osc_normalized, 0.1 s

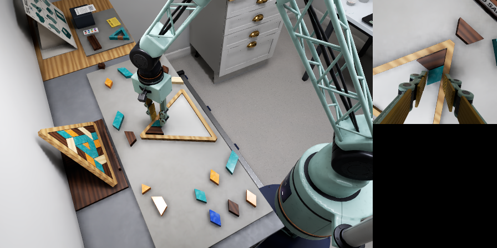R 724 -48 70, 0 0 -100, 97 -23 0, 39. Base. Camera 401 526 926, 19 -55 -81, -95 -31 -1

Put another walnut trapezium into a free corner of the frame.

[0.054, 0.052, 0.053, -0.001, 0.003, 0.138, 0.53, 0.000, 0.000, 0.000]
